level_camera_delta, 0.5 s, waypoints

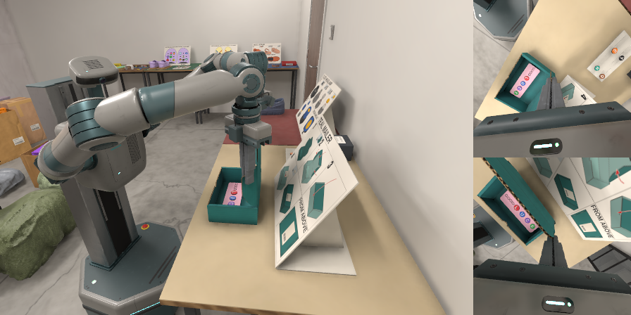R 18 373 591, 0 100 0, 59 0 -80, 2. L 51 372 842, 0 100 0, 78 0 62, 2. Base. Camera 1367, -2 46 89, 100 4 0

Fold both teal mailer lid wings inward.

R485505522502580491499 L479505482495420491498 B500500500
